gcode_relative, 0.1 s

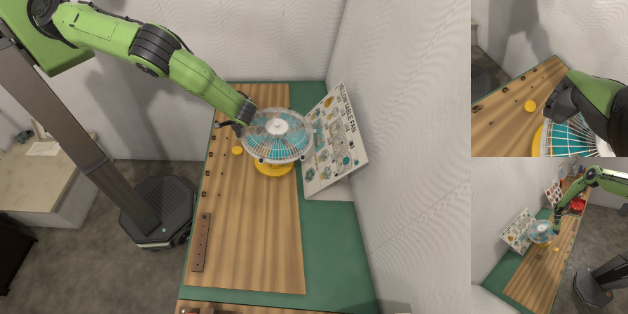R 326 -530 207, 1 -2 -100, 63 78 -1, 0, tips 14 37 123, 16 57 125, 6 45 63, -10 43 56. Base. Camera -119 -984 887, 41 45 -79, 67 -74 -7

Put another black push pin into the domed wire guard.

G91 G1 X-0.1 Y-0.4 Z-2.8 A-0.6 B-0.1 C0.2 S0.0
M100 (thumb) -0.9 -0.1 -0.4
